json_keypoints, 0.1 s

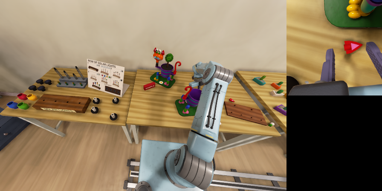R 630 -237 69, -35 -27 -90, -37 92 -13, 52. Base. Camera 16 192 694, 63 6 -78, 10 -100 0
{"arm": {"points": [671.7, -205.2, 177.0, 643.4, -270.4, 73.7, 616.6, -204.2, 64.4]}, "base": [0.0, 0.0, 0.000]}

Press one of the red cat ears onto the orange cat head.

{"arm": {"points": [671.5, -204.1, 168.8, 643.2, -269.1, 65.5, 616.3, -202.9, 56.4]}, "base": [0.0, -0.1, 0.000]}
